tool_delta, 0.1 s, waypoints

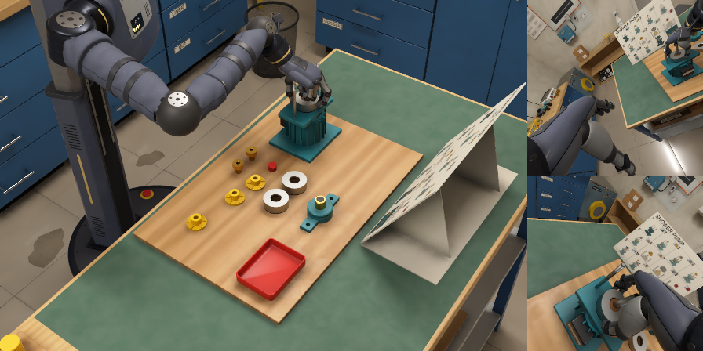R 71 1119 1411, 0 100 0, 98 0 -20, 53, tips 15 13 124, 24 82 125, 6 82 125, -10 40 64, -21 39 58. L 12 930 1802, 0 100 0, -89 0 45, 96, tips 15 12 123, 21 -106 124, 4 -106 125, -13 -107 122, -28 -104 102. Base. Camera 1261, -2 70 71, 100 3 0

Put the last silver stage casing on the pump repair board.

R500500497500500499485t501518498i499490499m500490498r500500497l501500498 L500499500 B500500499
